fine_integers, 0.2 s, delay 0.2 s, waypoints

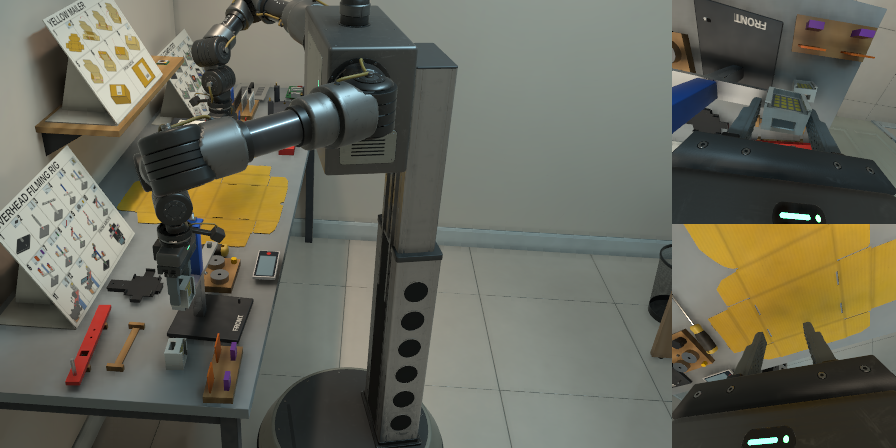R 339 -420 188, 0 0 -100, -36 -93 0, 53. L 440 226 158, 0 0 -100, 27 96 0, 62. Base. Camera 338 1418 1002, -16 -85 -50, -99 16 4
33949,-42029,18767,-30852,5696,-35,5259,43999,22646,15812,-4333,-31098,-63,6158,0,0,0

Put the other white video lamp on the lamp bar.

33941,-42007,18795,-30943,5558,-42,5259,44013,22636,16551,-4220,-31087,-54,6158,80,-1,0
